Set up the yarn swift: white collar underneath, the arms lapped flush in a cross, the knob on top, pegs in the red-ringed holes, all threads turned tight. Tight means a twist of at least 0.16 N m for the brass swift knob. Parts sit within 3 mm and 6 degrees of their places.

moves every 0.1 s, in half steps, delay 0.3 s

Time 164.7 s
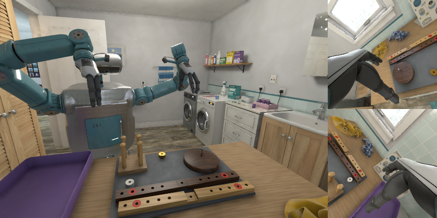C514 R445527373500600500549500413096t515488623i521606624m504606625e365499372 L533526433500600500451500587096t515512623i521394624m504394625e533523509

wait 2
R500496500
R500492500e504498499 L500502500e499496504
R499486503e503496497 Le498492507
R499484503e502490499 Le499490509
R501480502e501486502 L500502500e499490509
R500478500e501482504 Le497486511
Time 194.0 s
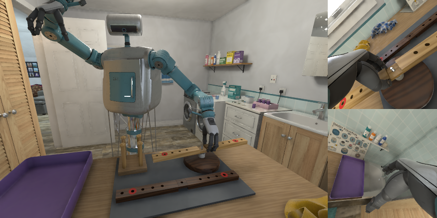C514 R391468410500600500465500406096t515488623i521606624m504606625e347448476 L556590404492600497476501597030t516477624i525432626m506432625e553537502

hold
hold
Lt502471490i497516495m499513495
Lt501486497i499508498m500506498
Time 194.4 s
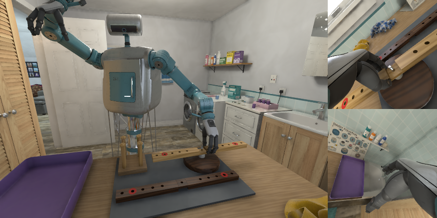C514 R391468410500600500465500406096t515488623i521606624m504606625e347447476 L556592404492600497476501597030t516477624i524432626m506432625e553537502

Lt500501500i501500500m501500500
L500498500i501499500m500499500
L500496500t500501500i500498500m500498500
L500496500t500501500i500498500m499498500
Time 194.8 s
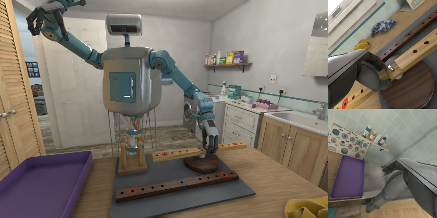C514 R391468410500600500465500406096t515488623i521606624m504606625e347447476 L556592404492600497476501597031t515477624i524432626m506431625e553537502

L502494499t500502500i500497500m500497500
L502484499t500507500i500493500m500493500
L502468499t500505500i499494500m500494500
L493446490t500503500
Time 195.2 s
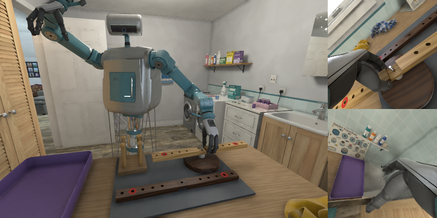C514 R391468410500600500465500406096t515488623i521606624m504606625e347447476 L556591404492600497476501597036t515480624i525429626m506429625e553537502

L481432472501500497500
L464448444503500495500t500499500
L450480421
L445514412501500496500
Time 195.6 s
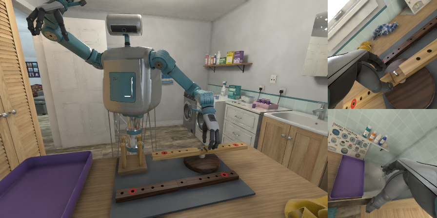C514 R391468410500600500465500406096t515488623i521606624m504606625e347447476 L555583403492600497476501597047t515484624i524423626m506423626e555535501

L445534412501500496500
L445548417501500496500
L448554420501500496500
L452560427501500496500
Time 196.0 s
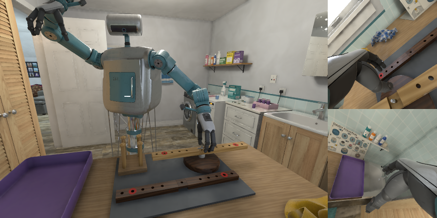C514 R391469410500600500465500406096t515488623i521606624m504606625e347447476 L546580389495600498476500597046t515484624i524423626m506423626e556537485

L457558436
L467548456499502498500
L480534475499502498500
L491520490
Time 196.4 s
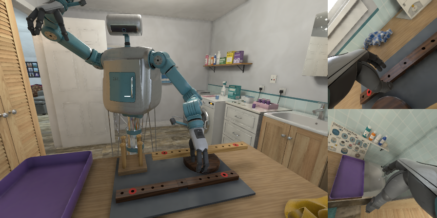C514 R391468410500600500465500406096t515488623i521606624m504606625e347447476 L536590373498600500476500597046t515484624i524423626m506423626e547542468

hold
hold
L500500500
hold
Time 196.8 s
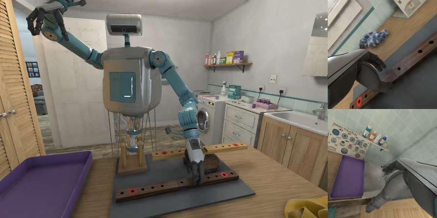C514 R391468410500600500465500406096t515488623i521606624m504606625e347447476 L531598366500600500477500597046t515484624i524423626m506423626e540545461

L500506500
L500518500
L500528500
L501530502502498499500
L500522500
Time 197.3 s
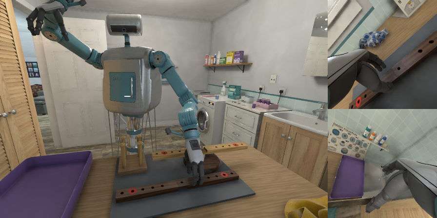C514 R391468410500600500465500406096t515488623i521606624m504606625e347447476 L531599366500600500477500597046t515484624i524423626m506423626e540545461

L500510500500500500500
hold
hold
hold
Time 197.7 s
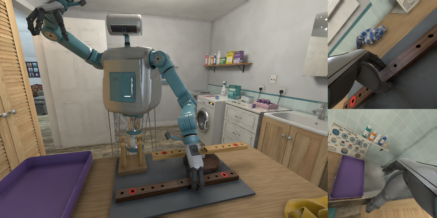C514 R391468410500600500465500406096t515488623i521606624m504606625e347448476 L531604366500600501476499597046t515484624i524423626m506423626e538546461

L500502500t500497500i500504500m500503500
Lt500495500i500506500m500505500
L500502500t500495500i500506500m500505500
Lt500495500i500506500m500505500
Lt500496500i500506500m500505500
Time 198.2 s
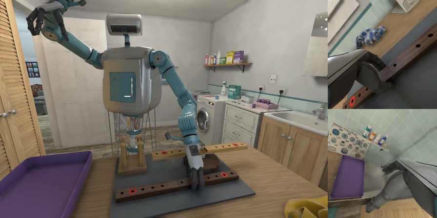C514 R391468410500600500465500406096t515488623i521606624m504606625e347447476 L531605366500600500476500597044t515483625i524425626m506424626e538546461

Lt500496500i500502500m500505500
Lt500499499i500503499m500501499
Lt501487497i499508498m500505498
Lt502474493i498515496m500511496
L500498500t503466488i498518494m500515494
